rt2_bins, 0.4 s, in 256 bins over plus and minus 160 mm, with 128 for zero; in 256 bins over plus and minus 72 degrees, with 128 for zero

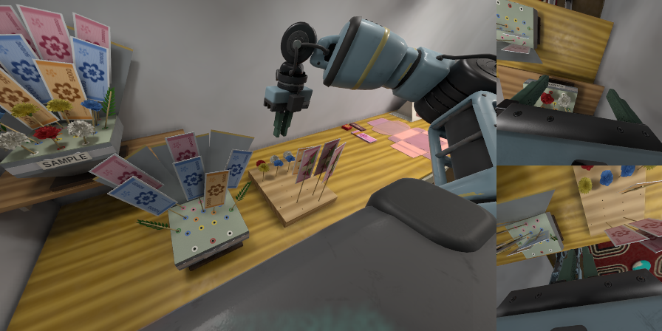R 432 -307 405, 0 8 -100, -5 -100 -8, 13. L 501 359 571, 0 1 -100, 1 100 1, 110. Base. Head -26 41. Camera 87 -36 650, 68 -33 -66, -43 -90 0

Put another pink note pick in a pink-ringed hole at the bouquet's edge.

0 120 103 125 125 131 77 224 128 128 128 128 128 128 0 128 128 128 128 128
